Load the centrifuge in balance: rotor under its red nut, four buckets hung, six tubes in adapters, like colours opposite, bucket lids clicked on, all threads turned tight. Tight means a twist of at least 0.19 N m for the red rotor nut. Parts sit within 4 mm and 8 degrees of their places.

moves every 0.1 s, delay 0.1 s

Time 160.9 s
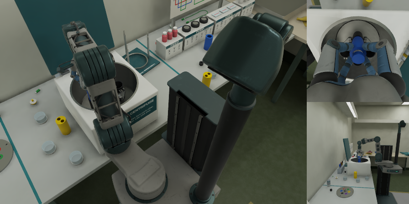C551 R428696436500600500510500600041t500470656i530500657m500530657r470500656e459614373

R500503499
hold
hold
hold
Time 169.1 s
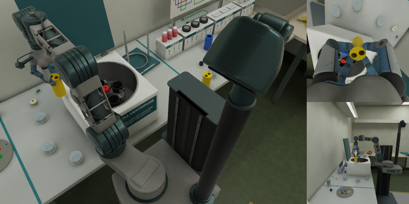C551 R397676428500600500479500598043t500469656i531500657m500531657r469500656e445616374

R524495521500482500500
R524498522500481500500
R523502521500481500500
R522504520500482500500
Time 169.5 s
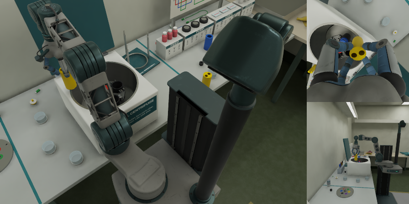C551 R407675437500600500453500588043t500469656i531500657m500531657r469500656e450616379

R522506520500482499500
R522507521501481499500
R523509521501481500500e513500512
R523511520500481500500
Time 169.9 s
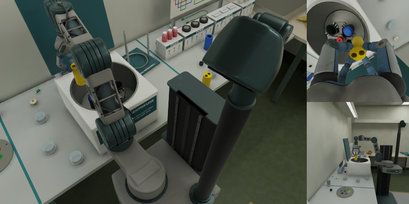C551 R416678446500600500431500572043t500469656i531500657m500531657r469500656e454617384

R524513521500482500500
R522514521500481500500
R520516518501483500500
R518517516501486500500
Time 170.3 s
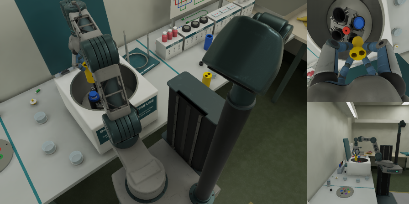C551 R426684455500600500414500550043t500469656i531500657m500531657r469500656e459617390

R512518510500490500500
R506520505500495500500
R502517501
hold
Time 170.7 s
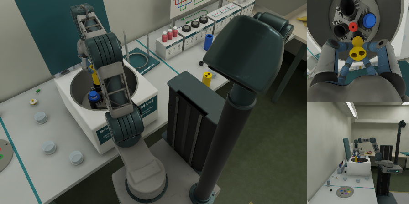C551 R431692459500600500408500539043t500469656i531500657m500531657r469500656e461618394

hold
hold
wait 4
R499501500500499500500
R499503500500498500500
